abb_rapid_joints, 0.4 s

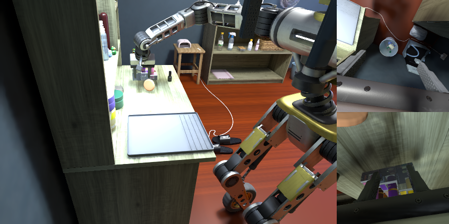R joints 92 64 -115 74 -107 77 -64, 449 -547 36, -7 -41 -91, 99 -17 0, 56. L joints 134 37 -106 73 -60 110 -144, 460 241 407, 0 0 -100, 0 100 0, 110. Torso joints 333. Base. Camera 680 458 469, -30 -79 -53, -94 33 5
T_ROB_R: MoveAbsJ [91.7,64.1,-115.1,74.4,-106.6,77.1,-64.2], vmax, fine, tool0;
T_ROB_R: g_MoveTo 56.4;
T_ROB_L: MoveAbsJ [133.7,36.7,-106.5,72.6,-59.8,110.3,-143.7], vmax, fine, tool0;
T_ROB_L: g_MoveTo 110.0;
Set_torso [333.2];
Set_base [0.0,0.0,0.0];

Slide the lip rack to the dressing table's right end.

T_ROB_R: MoveAbsJ [91.2,65.1,-114.8,71.4,-106.5,75.7,-67.8], vmax, fine, tool0;
Set_base [-0.1,0.0,0.0];
